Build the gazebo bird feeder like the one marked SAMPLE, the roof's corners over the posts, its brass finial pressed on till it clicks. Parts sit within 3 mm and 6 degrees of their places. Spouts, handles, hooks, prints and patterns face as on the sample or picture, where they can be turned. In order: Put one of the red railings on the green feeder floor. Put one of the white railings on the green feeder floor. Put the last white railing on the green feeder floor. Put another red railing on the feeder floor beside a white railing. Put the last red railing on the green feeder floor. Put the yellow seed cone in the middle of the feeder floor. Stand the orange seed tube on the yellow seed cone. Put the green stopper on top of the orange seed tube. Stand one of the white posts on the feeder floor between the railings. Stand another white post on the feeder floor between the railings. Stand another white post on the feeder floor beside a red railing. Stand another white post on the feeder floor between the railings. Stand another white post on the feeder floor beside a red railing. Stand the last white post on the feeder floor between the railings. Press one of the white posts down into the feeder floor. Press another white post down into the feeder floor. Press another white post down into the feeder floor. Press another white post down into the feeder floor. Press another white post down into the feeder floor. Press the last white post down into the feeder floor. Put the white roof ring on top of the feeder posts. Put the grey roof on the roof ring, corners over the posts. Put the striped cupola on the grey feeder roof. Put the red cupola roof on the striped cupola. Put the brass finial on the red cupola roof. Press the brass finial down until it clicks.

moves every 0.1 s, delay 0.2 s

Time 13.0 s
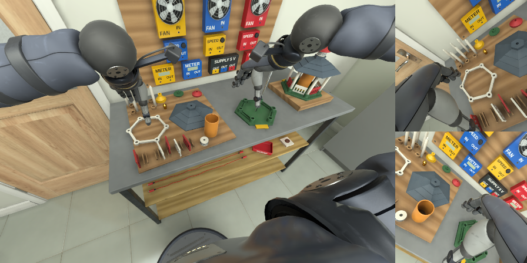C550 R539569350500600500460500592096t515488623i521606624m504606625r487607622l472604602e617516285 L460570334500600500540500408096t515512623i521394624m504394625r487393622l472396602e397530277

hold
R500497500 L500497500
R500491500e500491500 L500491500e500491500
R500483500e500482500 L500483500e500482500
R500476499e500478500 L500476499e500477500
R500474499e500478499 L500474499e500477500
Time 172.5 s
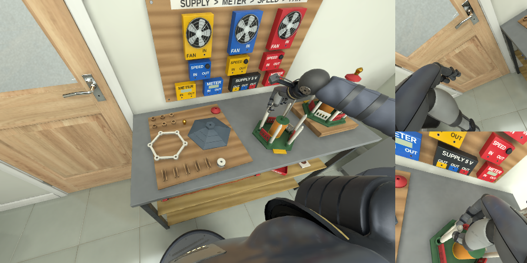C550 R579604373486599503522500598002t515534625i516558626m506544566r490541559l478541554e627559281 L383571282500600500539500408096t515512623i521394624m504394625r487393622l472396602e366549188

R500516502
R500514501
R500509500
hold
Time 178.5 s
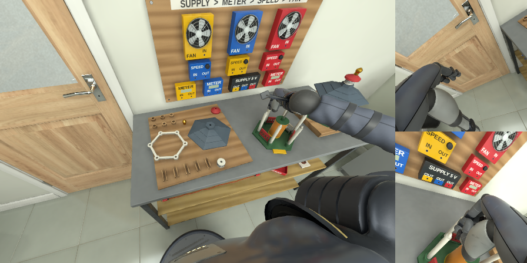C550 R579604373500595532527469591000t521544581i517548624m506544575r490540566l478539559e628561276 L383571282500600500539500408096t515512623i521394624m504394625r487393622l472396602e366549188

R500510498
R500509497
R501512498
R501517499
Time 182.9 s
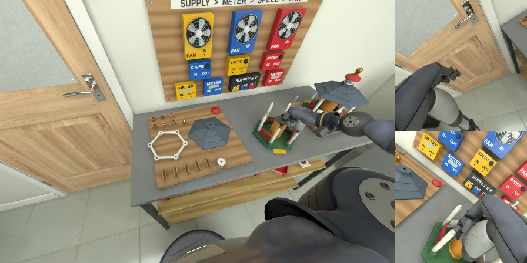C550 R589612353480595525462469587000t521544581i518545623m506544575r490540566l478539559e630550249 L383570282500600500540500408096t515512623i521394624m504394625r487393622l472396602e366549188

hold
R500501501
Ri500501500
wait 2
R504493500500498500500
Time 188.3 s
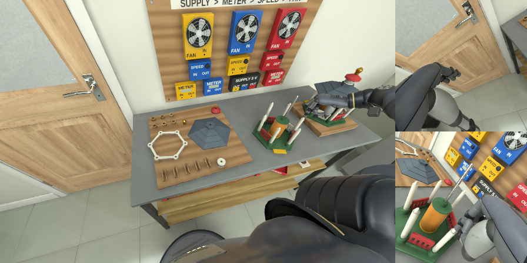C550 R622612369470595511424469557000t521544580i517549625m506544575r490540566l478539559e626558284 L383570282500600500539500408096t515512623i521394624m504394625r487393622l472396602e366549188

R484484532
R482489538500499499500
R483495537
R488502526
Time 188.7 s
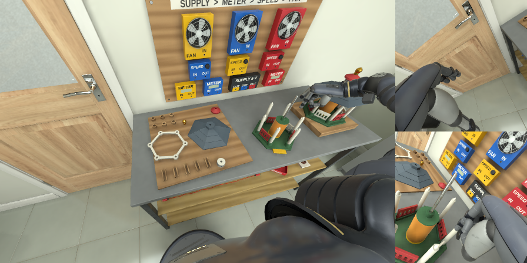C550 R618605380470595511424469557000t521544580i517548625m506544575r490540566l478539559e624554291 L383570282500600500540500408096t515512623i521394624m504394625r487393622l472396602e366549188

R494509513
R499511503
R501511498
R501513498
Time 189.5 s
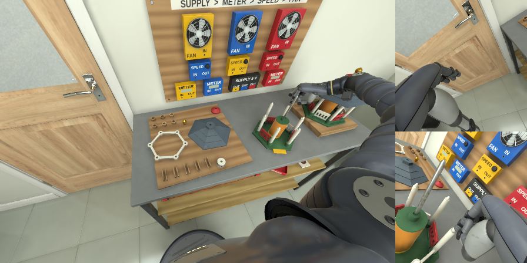C550 R614612389470595511424469557000t521544580i517548624m506544575r490540566l478539559e616555305 L384571282500600500540500408096t515512623i521394624m504394625r487393622l472396602e366549189

hold
R501507501
R501500501
R501499501e502501496
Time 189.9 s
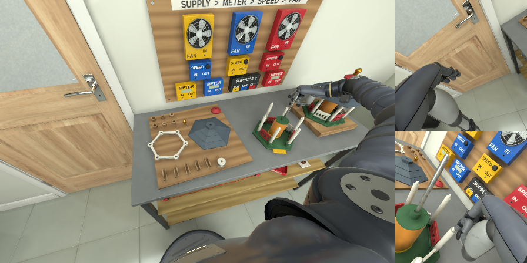C549 R614613389469594512424468557000t521544580i517548625m506544575r490540566l478539559e616558306 L384571282500600500540500408096t515512623i521394624m504394625r487393622l472396602e367549189

hold
hold
hold
R501501500
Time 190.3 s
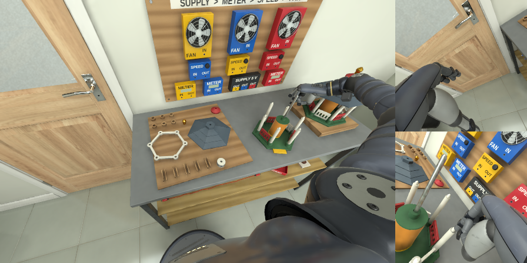C550 R614612389470595511424469557000t521544580i517548624m506544575r490540566l478539559e616557304 L383570282500600500540500408096t515512623i521394624m504394625r487393622l472396602e366549188

R502499501
R499493501
R492486501
R478483501
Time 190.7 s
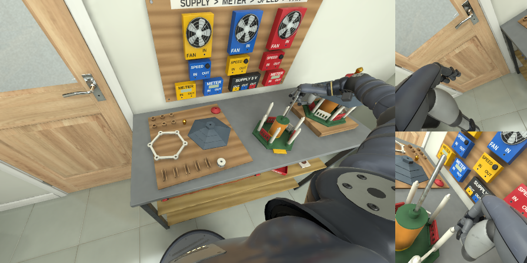C550 R614612389470595511424469557000t521544580i517548624m506544575r490540566l478539559e616558304 L383570282500600500539500408096t515512623i521394624m504394625r487393622l472396602e366549188

R465484501
R458488502
R459494502
R471502502
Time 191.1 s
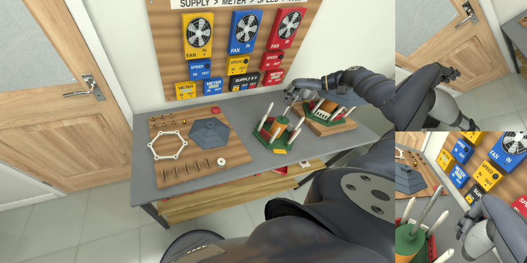C550 R603605390471595511423470557000t521544580i517548624m506544575r490540566l478539559e619554299 L383570282500600500540500408096t515512623i521394624m504394625r487393622l472396602e366549188

R484508502
R494512501
R500512500
R502513501
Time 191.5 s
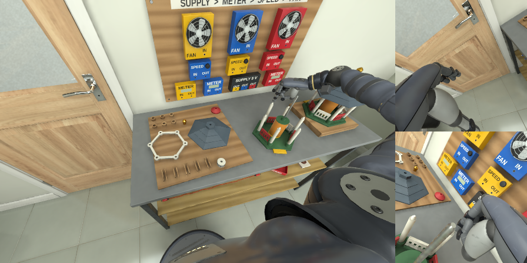C550 R592607390470595511423470557000t521544580i517548624m506544575r490540566l478539559e620554297 L383570282500600500539500408096t515512623i521394624m504394625r487393622l472396602e366549188

R501517500
R500520500
R501521500
R501516500
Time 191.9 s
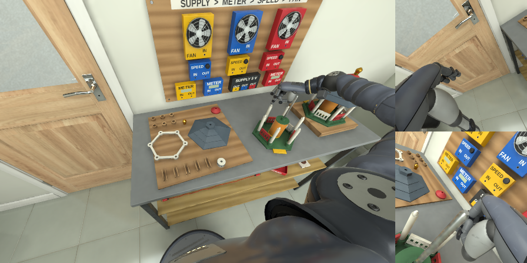C550 R592610391470595512424469557000t521544580i517548624m506544575r490540566l478539559e620555299 L384570282500600500540500408096t515512623i521394624m504394625r487393622l472396602e366549189

hold
R501506500
R501500501
R501499501
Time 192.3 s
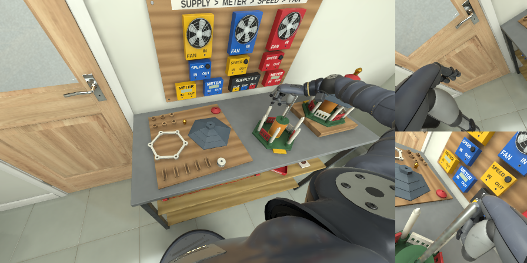C549 R593613391470594512424468557000t521544580i517548624m506544575r490540566l478539559e620555300 L384571282500600500540500408096t515512623i521394624m504394625r487393622l472396602e366549189

hold
hold
hold
R495496501
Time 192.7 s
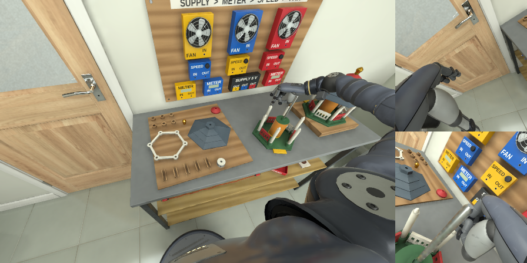C550 R592612391470595511424469557000t521544580i517548624m506544575r490540566l478539559e619555299 L383570282500600500539500408096t515512623i521394624m504394625r487393622l472396602e366549188

R489492501500500499500i500501500
R480491500500499498500
R473491500499499498500i500501500
R475494500
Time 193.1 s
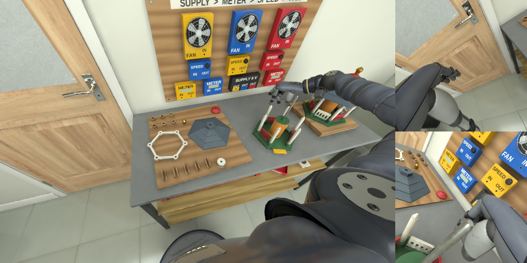C550 R589610391471595511423470557000t521544580i517546624m506544575r490540566l478539559e620554298 L383570282500600500540500408096t515512623i521394624m504394625r487393622l472396602e366549188

R483498500500500499500i500502501
R492500501i500502501
R498499500
hold
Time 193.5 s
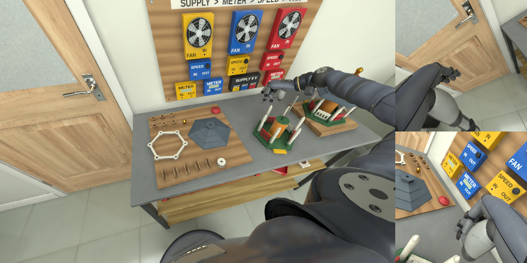C550 R581608391473596510422472556000t521544580i518546624m506544575r490540566l478539559e620554298 L384570282500600500539500408096t515512623i521394624m504394625r487393622l472396602e366549188

hold
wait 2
Rt500501502i499503501
Rt499498518i498518504
Rt496481538i497538504
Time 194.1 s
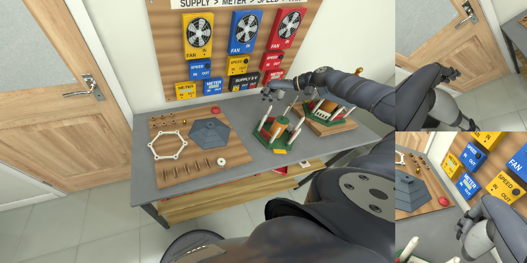C550 R580608391473596510422472556000t521544580i518547624m506544575r490540566l478539559e620554298 L383570282500600500539500408096t515512623i521394624m504394625r487393622l472396602e366549188

Rt495458539i498548499
Rt496449522i500539495l501500500
Rt498465506
Rt499483498
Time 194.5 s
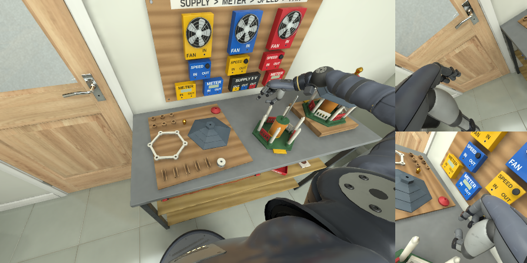C550 R580608391473596510422472556023t518526618i515584629m506544575r490540566l478539559e620554298 L383570282500600500540500408096t515512623i521394624m504394625r487393622l472396602e366549188

Rt499493499
hold
hold
hold
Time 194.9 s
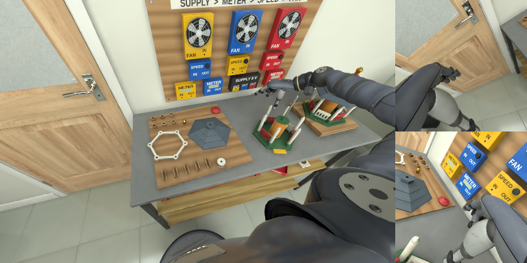C550 R580608391473596510422472556071t515488623i515603625m506544575r490540566l478539559e620554298 L383570282500600500540500408096t515512623i521394624m504394625r487393622l472396602e366549188

R492496500500499499500
R483493500499499499500
R468497501499499498500
R455504500499499497500t500509502i499496501
R447511496499498496500t500516501i499488501
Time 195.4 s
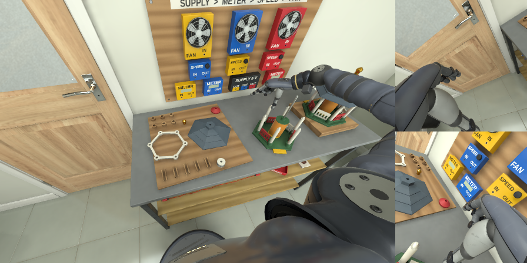C550 R576607391474596509421473556071t515488623i515603625m506544575r490540566l478539559e619554299 L383570282500600500540500408096t515512623i521394624m504394625r487393622l472396602e366549188

R447514492499498496500t500515499i500489500
R448515486499499496500t500510495i500492498
R450515481499499497500t500510488i500492488
R452515477499498497500t501511484i501489482
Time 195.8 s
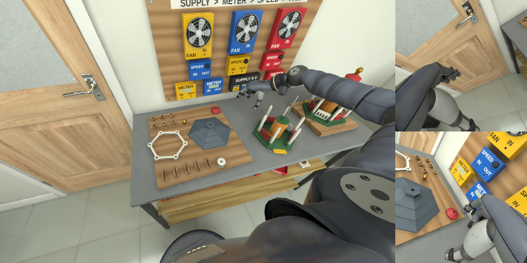C550 R558610390478597507419478554054t515500625i515593626m506544575r490540566l478539559e616556304 L383570282500600500540500408096t515512623i521394624m504394625r487393622l472396602e366549188

R452516476498498496500t501510487i501490485
R453516475499498496500t501512493i501490493
R454516473499498496500t501510498i502490499
R455516472499499496500t500505500i500499500e485504516
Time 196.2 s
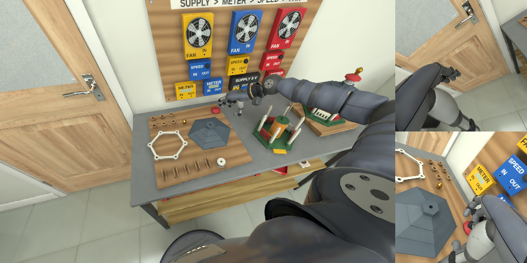C550 R534617381484599505416484553030t516516608i516578609m506544575r490540566l478539559e613558308 L383570282500600500540500408096t515512623i521394624m504394625r487393622l472396602e366549188

R455515472499499497500t500501499i500499499m500500498r500501498l500501499
R455515472499498497500t500501500i500495500m500500499r500501500l500501500
R455516471499498496500t501503500i501495500
R455516471499499496500i501496500m500500501r500500501l501500501
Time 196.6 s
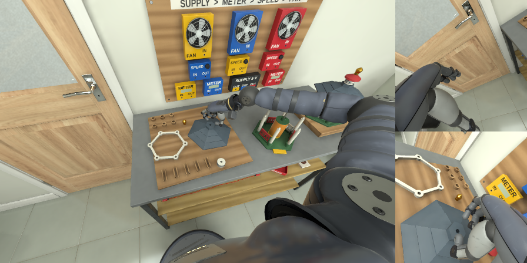C550 R514625369490599503414490551018t517524606i517572607m506544574r490540566l478539559e606561315 L383571282500600500539500408096t515512623i521394624m504394625r487393622l472396602e366549188

R455517472499499496500t500503500i500498500
R456518472499498496500t500499500r500500499e464516520
R459517474499498497500t500501499i500496499m500500498r500500498l500500498e464515517
R469515480500499498500t500499500i500499500m500500501r500499500l500499500
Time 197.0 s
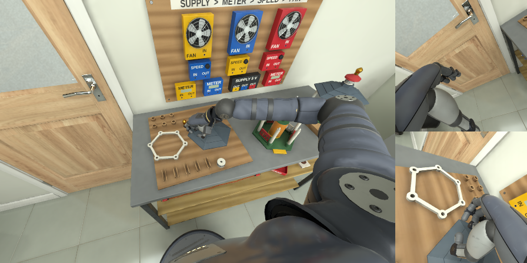C550 R495632357496600501413496548012t517528606i518566607m506544574r490541566l479539560e594568324 L383571282500600500540500408096t515512623i521394624m504394625r487393622l472396602e366549188

R480512486500499498500t500502499i500497499m500500499r500500499l500500499
R491507493t500501501i500501501m500500501r500500501l500500501
hold
hold
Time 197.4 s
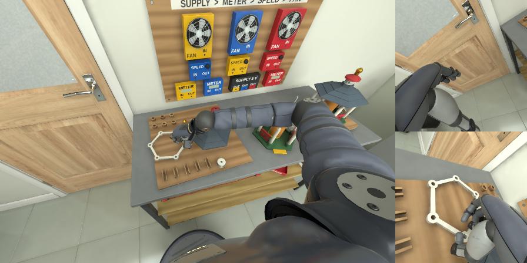C550 R481639348500600500411500546011t517528606i518564607m506543574r490540566l479539559e582574330 L384571282500600500540500408096t515512623i521394624m504394625r487393622l472396602e366549188

hold
hold
hold
hold
R500499500
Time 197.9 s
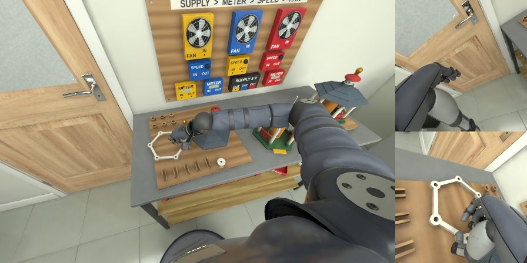C550 R480639347500600500411500546011t517529607i518565608m506543574r490540566l478539560e581574330 L383571282500600500539500408096t515512623i521394624m504394625r487393622l472396602e366549188

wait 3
R500506499
R500511499
R500514499
R500514500
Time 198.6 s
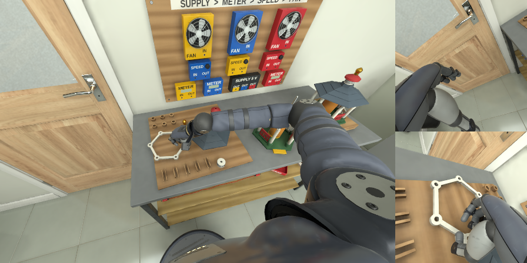C550 R480641347500600500411500546011t517529607i518565608m506543574r490540566l478539560e581575330 L383571282500600500540500408096t515512623i521394624m504394625r487393622l472396602e366549188

R500514500
R500512500
R500508500
R500504500
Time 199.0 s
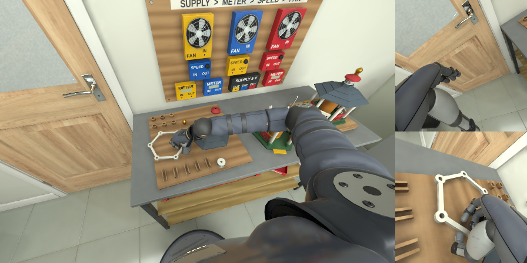C550 R480646347500600500411500546011t517529607i518565608m506543574r490540566l478539560e580578329 L383571282500600500540500408096t515512623i521394624m504394625r487393622l472396602e366549188

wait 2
Rt500504500i500496500
Rt500505500i500495500
hold
R501501500i500495500
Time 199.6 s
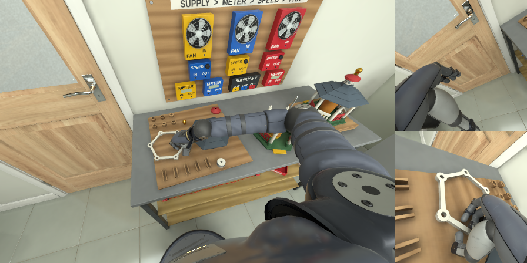C550 R480648347500600500411500546009t517529607i518564608m506543574r490540566l478539560e579579329 L383571282500600500539500408096t515512623i521394624m504394625r487393622l472396602e366549188

Rt500502500
Rt500502500i500495501
Rt500503499i500495500
Rt500499499i500499499
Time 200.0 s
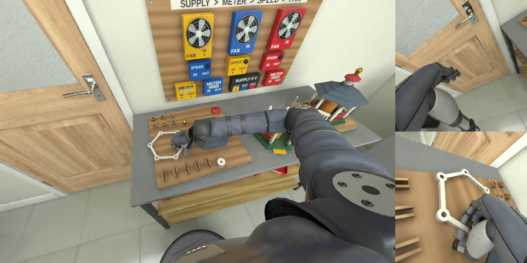C550 R480648347500600500411500546002t517534607i518559608m506543574r490540566l478539560e579579329 L383571282500600500539500408096t515512623i521394624m504394625r487393622l472396602e366549188

Rt501502498i501498498m500500498r500500498l501500499
Rt501505497i501496497m500500497r500500497l501500497
Rm500500497r500500497
Ri501495498m500500497r500500497l501500497
Rm500500497r500500497
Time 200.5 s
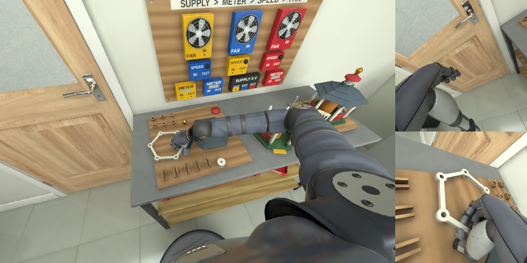C550 R480648347500600500411500546000t518535606i519556607m506543572r490540565l479539558e579579329 L383571282500600500540500408096t515512623i521394624m504394625r487393622l472396602e366549188

Rt500505498m500500497r500500497l500500498
Rm500500497r500500497l500500498
hold
Ri500495498m500500497r500501497l500501498
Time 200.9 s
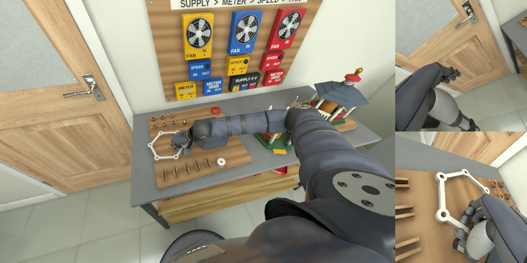C550 R480648347500600500411500546000t518535606i519556607m506544569r490540561l479539555e580579329 L383571282500600500540500408096t515512623i521394624m504394625r487393622l472396602e366549188

R500499500
R500491500
R500480500m500501498r500501499l500501499
R501470500
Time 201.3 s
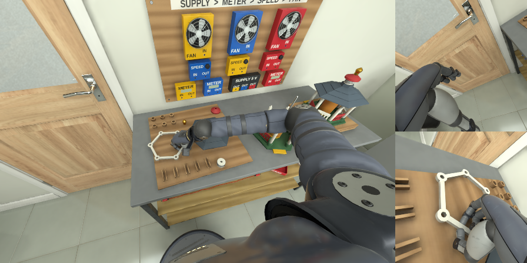C550 R480648347500600500411500546000t517535606i519556607m506544565r490541558l479540553e580579329 L383571282500600500540500408096t515512623i521394624m504394625r487393622l472396602e366549188

R503466500e507482503
R515470500500501501500i501494497m500501499r499501499l500501499e517480498
R530476500
R541477500500501501500
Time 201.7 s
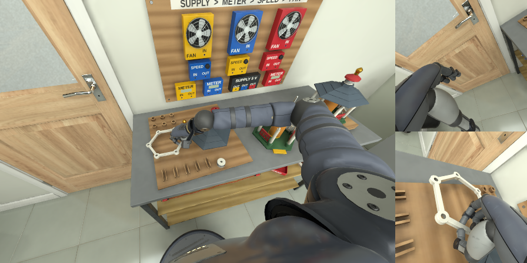C550 R482635347500600500411500546000t517535606i519556608m506545563r490542557l478541552e582573330 L383571282500600500540500408096t515512623i521394624m504394625r487393622l472396602e366549188

R547476500500501501500
R549477499500501501500
R548477499500501501500
R548477500500501501500
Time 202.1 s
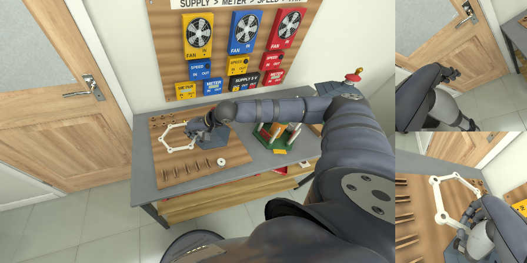C550 R500625347498600501412498548001t517535606i519556608m506545562r490542556l478542551e597565322 L383571282500600500539500408096t515512623i521394624m504394625r487393622l472396602e366549188

R548478500501501501500
R549479499
R549478499500502500500
R548478500500502501500
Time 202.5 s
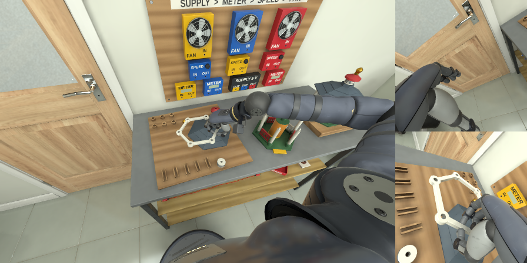C550 R521615346497600502413496549001t517535606i519556608m506545562r490542556l478542551e615556306 L383571282500600500539500408096t515512623i521394624m504394625r487393622l472396602e366549188

R548478500500501501500
R549478500500501501500
R549478500e514494457
R548478501500501501500e510499461
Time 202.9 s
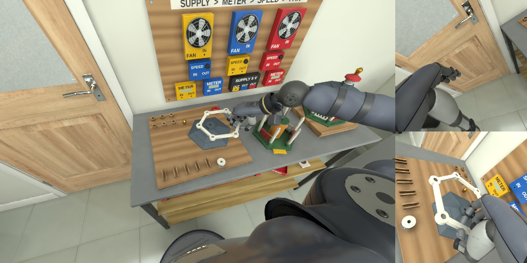C550 R542605346495600503414495552001t517535606i519556608m506545562r490542556l478542551e625549286 L383571282500600500539500408096t515512623i521394624m504394625r487393622l472396602e366549188

R548478501500501501500
R549478502501501500500
R548478503501501500500
R548477505500501501500t502505499i501493496r500501499
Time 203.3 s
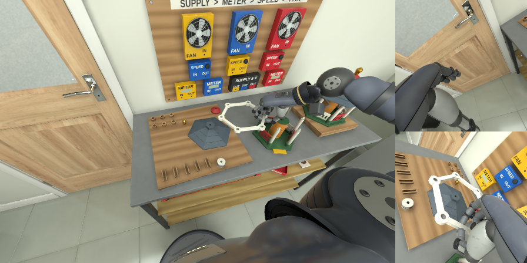C550 R563596346494600504416493553001t517535606i519556608m506545562r490542556l478542551e630548269 L383571282500600500539500408096t515512623i521394624m504394625r487393622l472396602e366549188

R548478507500502501500
R548478510
R547478512500501501500
R545478516500501501500e500506510
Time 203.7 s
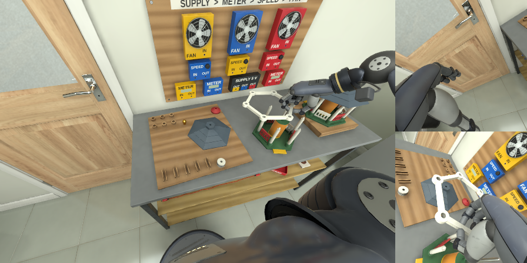C550 R584586348493600505417491555001t518535607i519556608m506545562r490543556l478542551e630548260 L383571282500600500539500408096t515512623i521394624m504394625r487393622l472396602e366549188

R543480520501501500500
R541488521501501500500
R537497519500502500500
R529512515500502500500
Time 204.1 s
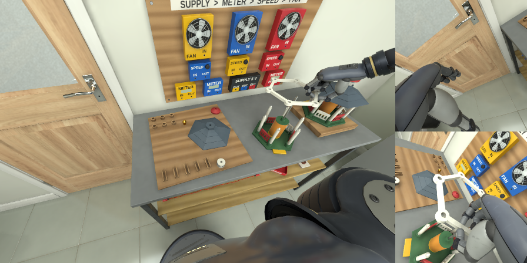C550 R604578355491599506418489556001t518535607i519556608m506545562r490543556l478542551e630550264 L383571282500600500539500408096t515512623i521394624m504394625r487393622l472396602e366549188

R519527510
R510541505
R504550502501500500500
R501552500
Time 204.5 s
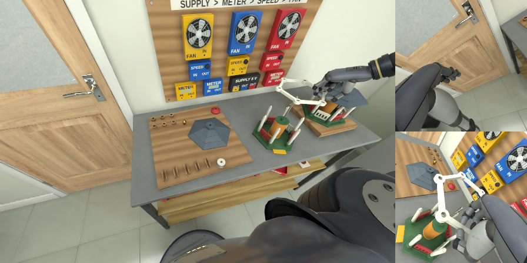C550 R615585361490599506419489557001t518535607i519556608m506545562r490543555l478542551e630550270 L383571282500600500540500408096t515512623i521394624m504394625r487393622l472396602e366549188

R500549499501501500500
R500539500
R500526500
R499512500
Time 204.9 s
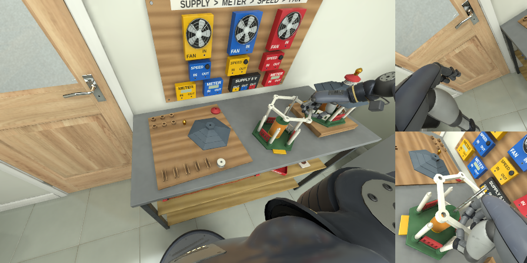C550 R615607361490599507419488558001t518535607i519556608m506545562r490543556l478542551e630551269 L383571282500600500540500408096t515512623i521394624m504394625r487393622l472396602e366549188

hold
hold
hold
R500503500
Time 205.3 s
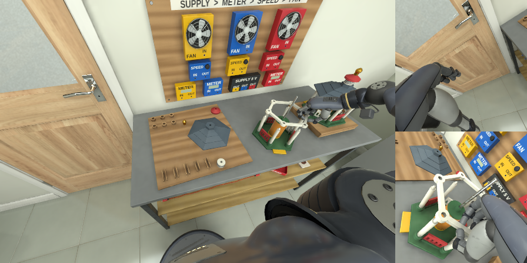C550 R615612361491599507419488558001t518535607i519556608m506545562r490543555l478542551e630552270 L383571282500600500540500408096t515512623i521394624m504394625r487393622l472396602e366549188

R500507500501501501500
R499508501502501501500
R499507501502501500500
hold
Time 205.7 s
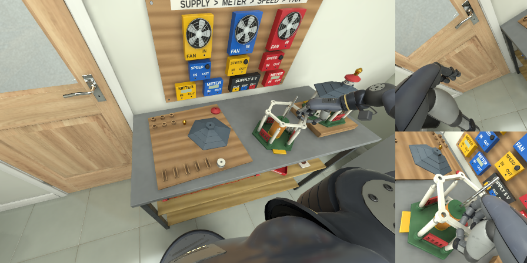C550 R615614361490599508420487558001t518535607i519556608m506545562r490543555l478542551e630552270 L383571282500600500539500408096t515512623i521394624m504394625r487393622l472396602e366549188

hold
hold
R500503500
R500505500501499500500
